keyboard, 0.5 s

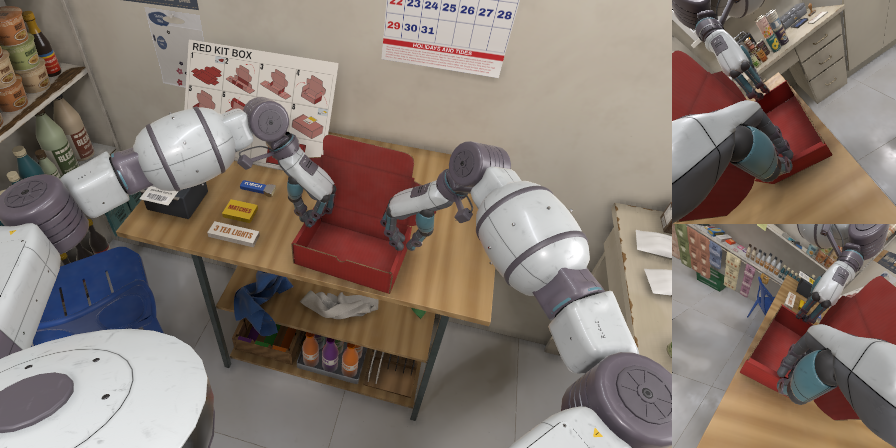R 172 805 716, 8 100 -4, -91 9 40, 6, tips 22 54 151, 30 77 154, 5 82 154. L -48 815 802, -8 100 3, -94 -8 32, 0, tips 21 -48 153, 30 -63 155, 6 -57 150. Base. Camera 1720, 1 72 69, 100 -2 0

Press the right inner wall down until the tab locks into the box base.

R> d3 f7 s6 x4 thumb 0 2 0 index 0 -1 -1 middle 1 -1 0
